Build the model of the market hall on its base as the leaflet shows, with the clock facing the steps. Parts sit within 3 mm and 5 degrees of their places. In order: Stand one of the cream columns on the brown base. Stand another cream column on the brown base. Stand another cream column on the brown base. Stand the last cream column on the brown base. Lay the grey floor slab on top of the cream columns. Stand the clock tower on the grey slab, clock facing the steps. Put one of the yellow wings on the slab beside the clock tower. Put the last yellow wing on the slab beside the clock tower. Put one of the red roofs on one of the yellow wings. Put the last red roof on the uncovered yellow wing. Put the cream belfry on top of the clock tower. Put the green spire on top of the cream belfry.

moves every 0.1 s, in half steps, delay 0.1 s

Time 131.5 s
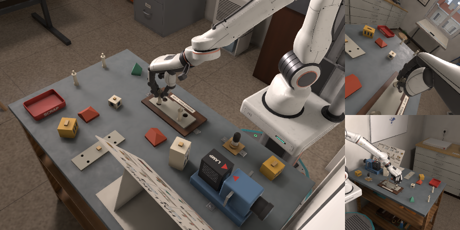C547 R499692458494600500414495551002t522553676i533577678m509577678r486560580l469560573e616570459

R496508501505498497500
R496510499
R498508500
R502508500
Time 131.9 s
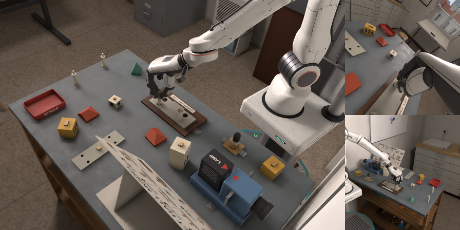C547 R498694458497600503413496550002t522553676i533577678m509577678r486560580l469560573e614571459

R502510500
R500510500
R500508500
R502504500t500512496i499494498m499492496r500501499
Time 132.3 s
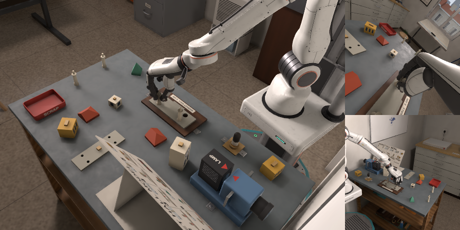C547 R498696458497600503413496550002t522553676i533577678m509577678r486560580l469560573e612571458

hold
R502498500
hold
hold
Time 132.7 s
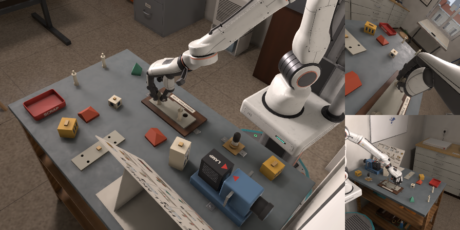C547 R498696458496600503413496550002t522553676i534577678m509577678r486561579l469560573e612571458

R500500500
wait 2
Rt500506498i499497499m500496498
Rt500501500i500500501m500499500
R502500500500500498500t500499500i500501500m500501500
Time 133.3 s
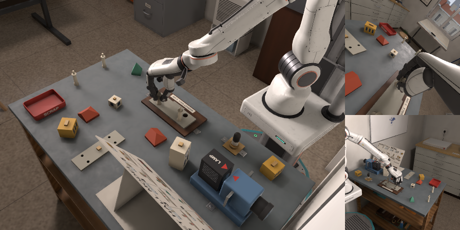C547 R498696458496600503413496550003t522553676i534577678m509577678r486561579l469560573e612571458

Rt500499500i500502500m500502500
Rt500498499i500503499m500502499
Rt500497500m500503500
Rt500491500i500510499m500512500r500500504l501497503
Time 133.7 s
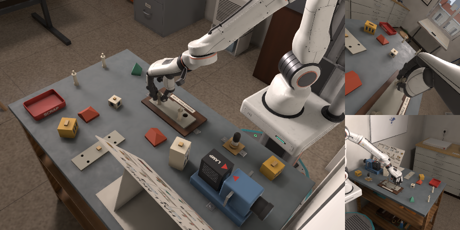C547 R498697458497600503413496550008t522550676i534580678m509580677r486561579l469560573e612571458

Ri500510500m500510500r500498505l500498504
Rt500496500m500506500r500497510l501498508
Rt500500501i500502501l501499505
Rr500500505
